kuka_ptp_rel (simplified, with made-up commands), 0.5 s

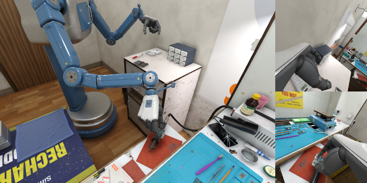R joints 29 32 -12 73 -11 -90 110, 796 -674 112, 33 -16 -93, -27 -96 6, 24, tips 21 35 177, 21 96 178, 9 64 89, -14 61 80, -31 59 72. L joints 16 24 -1 124 49 -75 57, 701 169 385, 15 -81 -57, -98 -21 4, 71, tips 22 0 177, 21 -123 178, 9 -62 106, -14 -57 93, -30 -56 85. Torso joints 444. Camera 743 -1145 729, -11 78 -61, 99 13 0

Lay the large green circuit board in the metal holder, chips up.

R: PTP_REL {A1 -12.43, A2 5.85, A3 -2.87, A4 23.21, A5 -6.16, A6 2.89, A7 0.31}
R: GRIP(8.8)
L: PTP_REL {A1 -0.02, A2 -0.03, A3 -0.04, A4 -0.15, A5 -0.01, A6 0.10, A7 -0.10}
L: GRIP(47.3)
L: SET_thumb({thumb_x 0.0, thumb_y -17.4, thumb_z 0.3})
L: SET_index({index_x 0.1, index_y 9.8, index_z 0.0})
